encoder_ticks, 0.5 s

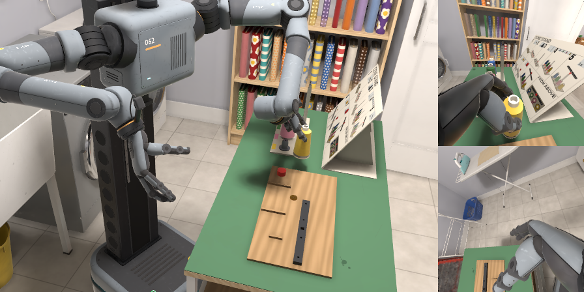R joints -44 85 38 133 -111 49 -40, 457 -287 292, 63 63 -45, 26 -72 -64, 96, tips 17 -13 122, 29 106 123, 6 107 125, -18 107 121. L joints 85 60 -110 108 -119 100 28, 466 314 147, 53 35 -77, 56 -83 0, 40, tips 16 -17 123, 26 -73 125, 6 -74 125, -13 -42 57. Torso joints 727. Base. Camera 1055 -881 916, -53 66 -54, 76 65 4
1542,3010,2483,3558,784,2605,1596,96,17,-13,122,29,106,123,6,107,125,-18,107,121,3014,2730,800,3275,696,3182,2369,40,16,-17,123,26,-73,125,6,-74,125,-13,-42,57,727,0,0,2048

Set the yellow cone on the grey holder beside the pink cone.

1543,3011,2482,3557,785,2604,1596,96,17,-13,122,29,106,124,6,107,125,-18,107,121,2989,2883,764,3421,713,3210,2485,26,18,-34,120,25,-65,124,6,-66,122,-13,-41,57,727,0,0,2048
